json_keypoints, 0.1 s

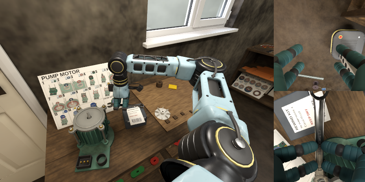R 420 -329 171, 0 0 -100, -60 80 0, 3, tips 19 -10 109, 19 10 109, -19 11 109, -19 -10 109. L 303 400 241, 0 0 -100, 0 -100 0, 56, tips 19 36 131, 19 -36 131, -19 -37 131, -19 36 131. Base. Head -49 37. Camera 109 -66 574, 52 -60 -61, -76 -65 0
{"right": {"points": [420.2, -328.7, 291.4, 427.1, -338.4, 171.4, 413.1, -319.6, 171.4], "thumb": [18.6, -9.5, 108.5], "index": [18.6, 10.1, 108.6], "middle": [-18.6, 10.5, 108.9], "ring": [-18.6, -10.2, 108.7]}, "left": {"points": [302.8, 400.2, 361.3, 303.2, 361.8, 241.4, 303.0, 438.0, 241.2], "thumb": [18.8, 36.0, 131.0], "index": [18.6, -36.4, 130.9], "middle": [-18.6, -36.5, 130.9], "ring": [-18.6, 36.3, 131.0]}, "base": [0.0, 0.0, 0.000], "head": [-0.861, 0.654]}

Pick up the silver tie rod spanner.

{"right": {"points": [421.3, -329.5, 291.1, 427.3, -337.8, 171.1, 415.1, -322.0, 171.1], "thumb": [18.6, -3.5, 103.6], "index": [18.6, 0.2, 101.4], "middle": [-18.6, -0.5, 100.8], "ring": [-18.6, -0.3, 100.8]}, "left": {"points": [302.8, 400.3, 361.2, 303.4, 361.9, 241.3, 303.2, 438.0, 241.1], "thumb": [18.8, 36.2, 131.0], "index": [18.6, -36.6, 130.9], "middle": [-18.6, -36.7, 130.9], "ring": [-18.6, 36.1, 131.0]}, "head": [-0.860, 0.654]}
